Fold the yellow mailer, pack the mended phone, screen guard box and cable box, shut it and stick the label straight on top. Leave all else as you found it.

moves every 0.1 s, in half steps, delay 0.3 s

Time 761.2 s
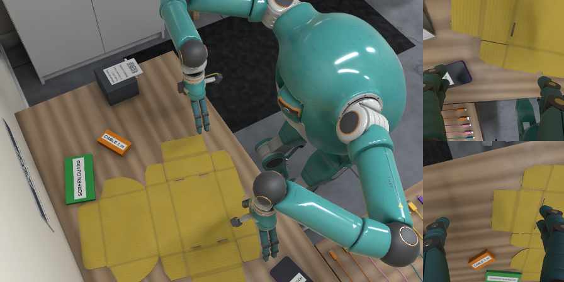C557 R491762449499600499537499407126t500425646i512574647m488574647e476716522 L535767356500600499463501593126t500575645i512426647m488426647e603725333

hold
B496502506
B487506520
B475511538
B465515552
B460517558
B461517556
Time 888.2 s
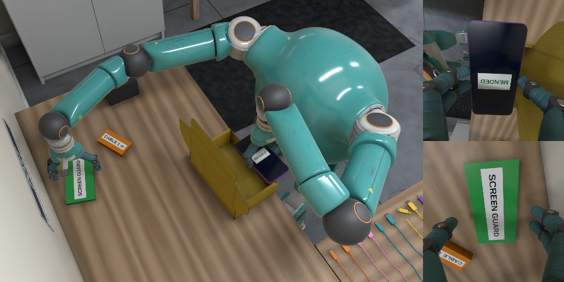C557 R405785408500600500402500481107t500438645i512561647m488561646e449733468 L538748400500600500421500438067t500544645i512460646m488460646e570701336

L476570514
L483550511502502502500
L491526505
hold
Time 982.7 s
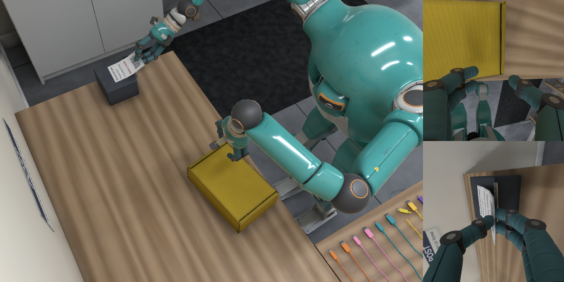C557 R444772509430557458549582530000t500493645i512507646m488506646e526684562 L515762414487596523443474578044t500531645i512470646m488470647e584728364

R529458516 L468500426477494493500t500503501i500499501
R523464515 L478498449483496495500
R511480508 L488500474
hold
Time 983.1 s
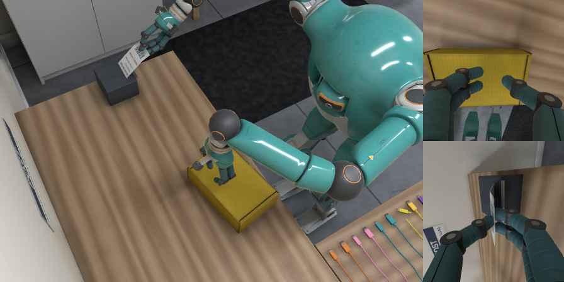C557 R448764512430557458549582530000t500493645i512507646m488506646e534677565 L507762394493600505438492578026t500521644i512478645m488477646e579721368

L498500500498500500500
R500500500
hold
hold
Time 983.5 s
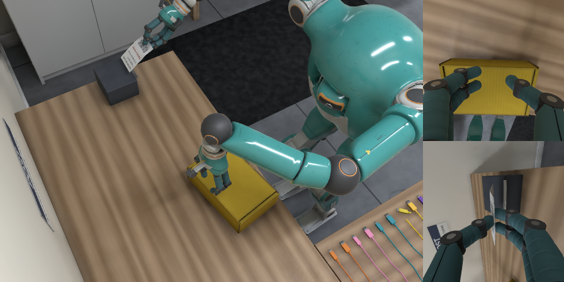C557 R452759514430557458549582530000t500493645i512507646m488506646e540674567 L505761387496600497436499577034t500526645i512475647m488475647e577719371

Re500508512
hold
Re499514522
R500500498
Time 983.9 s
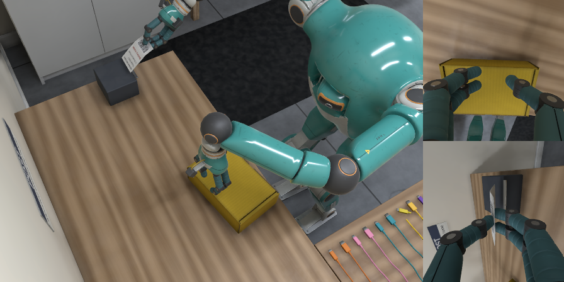C557 R452759514430557458549582530000t500493645i512507646m488506646e540674567 L504761387496600497436500577035t500526645i512475647m488475647e576719372

Re501516522
R500502500
Re501516522
hold
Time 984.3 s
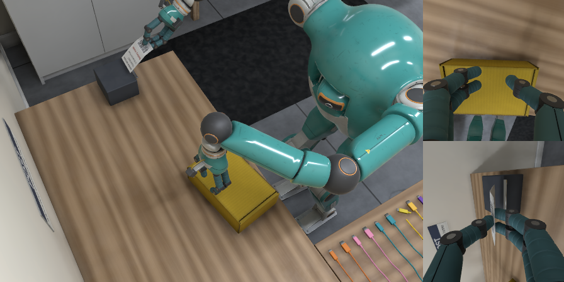C557 R451759514430557458549582530000t500493645i512507646m488506646e540677571 L504761387496600497436500577035t500526645i512475647m488475647e577719371

Re501516520
Re501520522
Re501520520
R500500500e501518520
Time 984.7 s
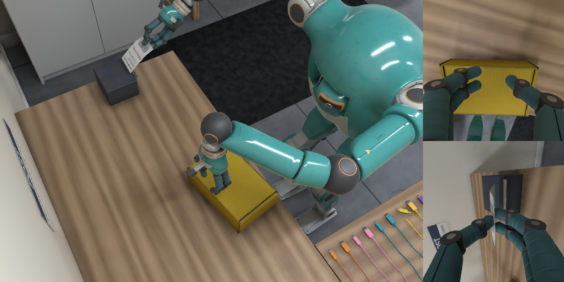C557 R452759514430557458549582530000t500493645i512507646m488506646e540680575 L504761387496600497436500577035t500526645i512475647m488475647e577719371

Re499520520
R500500498500498500500e499522520
Re499524522
R500500500e501526522
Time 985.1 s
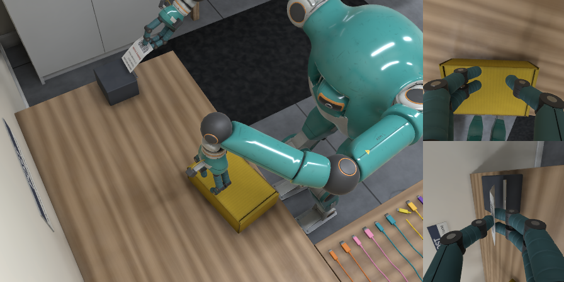C557 R451759514429557458549582530000t500493645i512507646m488506646e540684579 L504761387496600497436500577035t500526645i512475647m488475647e576719371

Re501528522
Re499530522
Re499530520
Re499530518
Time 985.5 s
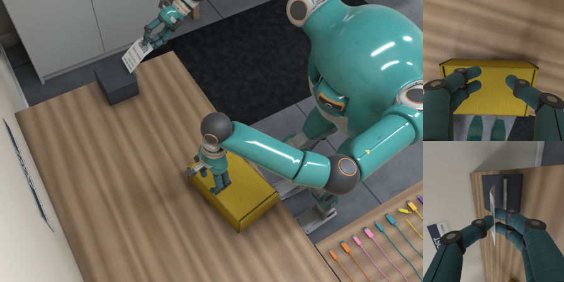C557 R451759514430557458549582530000t500493645i512507646m488506646e540689584 L504761387496600497436500577035t500526645i512475647m488475647e576719371

Re498528514
R500500498e498526514
Re500526514
Re500524510
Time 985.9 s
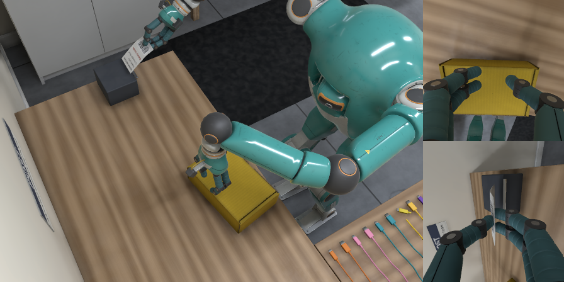C557 R452759514430557458549582530000t500493645i512507646m488506646e540696589 L504761387496600497436500577035t500526645i512475647m488475647e576719371

hold
hold
hold
R501500496
